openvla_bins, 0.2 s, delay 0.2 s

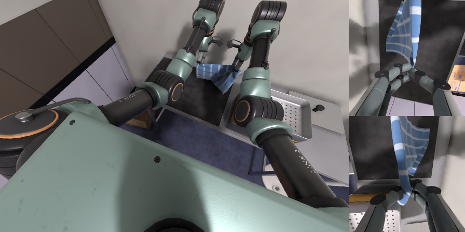R 305 -237 589, 4 35 93, 37 -87 31, 0, tips 0 -5 145, 12 3 146, -12 4 147. L 139 -297 619, 5 34 94, -37 88 -30, 0, tips 0 11 143, 12 1 145, -12 4 144. Base. Camera 1426, 0 -45 -89

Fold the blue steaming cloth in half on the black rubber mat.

128 128 129 128 128 128 0 128 128 128 128 128 128 128 128 128 128 128 129 128 128 128 0 128 128 128 128 128 128 128 128 128 125 129 128
